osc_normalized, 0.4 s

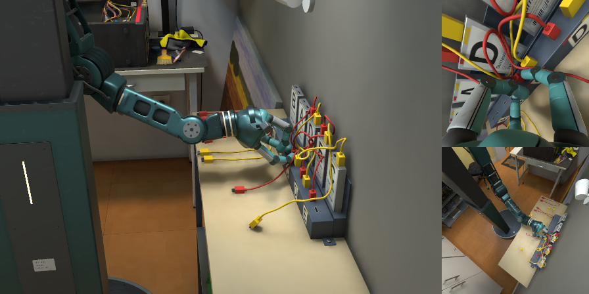R -36 -574 69, -2 -85 -52, 3 52 -85, 23, tips 0 15 119, 18 10 149, -21 12 149. Base. Camera -1134 -285 688, 87 -9 -48, -11 -99 0

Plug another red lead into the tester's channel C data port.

[0.000, 0.000, 0.000, 0.000, 0.000, 0.000, 0.81, 0.000, 0.000, 0.000, -0.025, -0.016, 0.008, 0.000, 0.000, 0.000, 0.000, 0.000, 0.000]
